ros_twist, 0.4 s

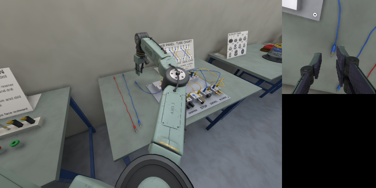R 873 236 954, 9 9 -99, -82 57 -2, 26. Base. Camera 234 25 1354, 69 21 -69, 30 -95 0

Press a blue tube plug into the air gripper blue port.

twist: {linear: {x: 0.001, y: 0.057, z: -0.111}, angular: {x: 0.00, y: 0.17, z: -0.39}}
gripper: {position: 0.026}
cmd_vel: {linear: {x: 0.000, y: 0.000}, angular: {z: 0.000}}
